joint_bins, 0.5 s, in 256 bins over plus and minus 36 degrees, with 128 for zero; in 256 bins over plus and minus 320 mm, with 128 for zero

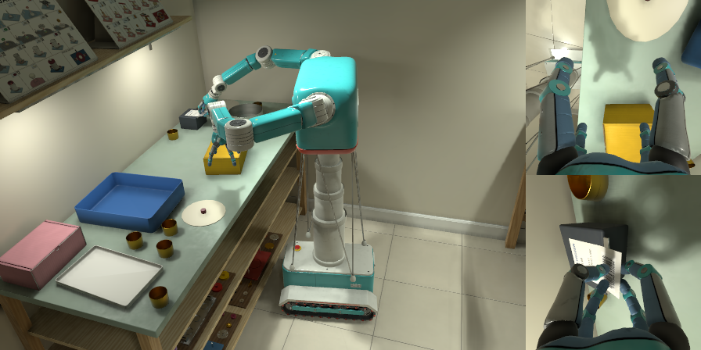R joints 84 46 -113 50 97 -30 -95, 708 -408 85, 56 -10 -82, -43 81 -40, 21, tips 0 -17 123, 18 0 123, 0 18 123, -18 0 123. L joints 76 63 -70 113 -89 86 113, 421 238 169, 0 0 -100, 67 74 0, 126, tips 0 73 124, 73 0 123, 0 -73 123, -72 0 123. Torso joints 460. Base. Camera -87 1840 1084, 18 -83 -52, -98 -17 -8

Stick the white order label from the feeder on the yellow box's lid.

128 129 128 128 128 128 128 0 128 131 128 125 128 128 128 125 128 131 128 128 128 128 128 128 128 128 128 255 128 128 128 128 128 128 128 128 128 128 128 128 128 128 128 128
